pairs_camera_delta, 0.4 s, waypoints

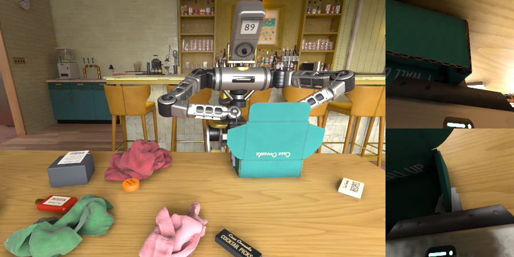R 176 141 841, 1 98 -20, -100 1 -1, 9. L 405 146 849, 0 98 -20, 100 0 0, 14. Base. Camera 402, 0 -96 -28

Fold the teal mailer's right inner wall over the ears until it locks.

R: position x=+1 y=+3 z=+1 rotation rx=+0.0 ry=-0.1 rz=+0.1 grip=+8 | L: position x=+1 y=+12 z=+1 rotation rx=-1.1 ry=-0.3 rz=-0.6 | base forward=+0 left=+0 turn_left=+0.0
